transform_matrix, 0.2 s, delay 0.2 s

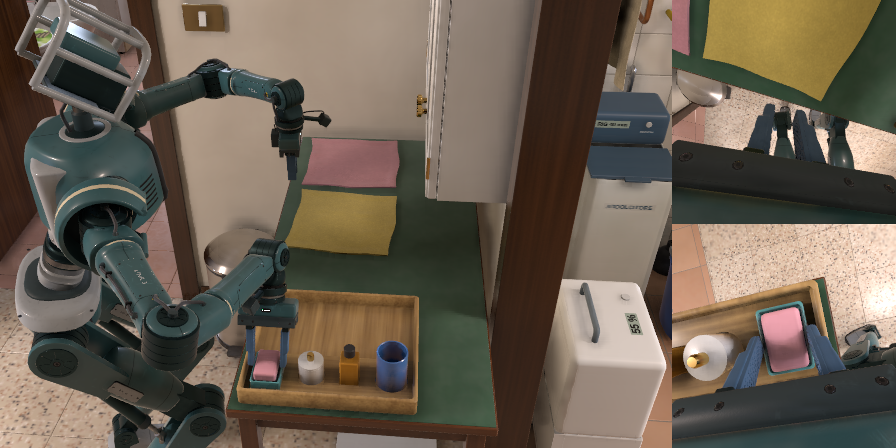R 306 -385 62, -16 -40 -90, -94 35 1, 52. L 468 118 164, 0 0 -100, -27 -96 0, 23. Base. Camera 201 -1397 1116, 19 79 -59, 97 -25 -2
right matrix: -0.313 -0.936 -0.159 0.306 -0.846 0.351 -0.402 -0.385 0.432 0.008 -0.902 0.062; gripper: 0.052
left matrix: 0.964 -0.267 0.001 0.468 -0.267 -0.964 0.002 0.118 0.000 -0.002 -1.000 0.164; gripper: 0.023
base: 0.000 0.000 0.000

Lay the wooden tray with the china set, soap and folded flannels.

right matrix: -0.313 -0.937 -0.158 0.307 -0.846 0.350 -0.401 -0.385 0.431 0.008 -0.902 0.068
left gripper: 0.022
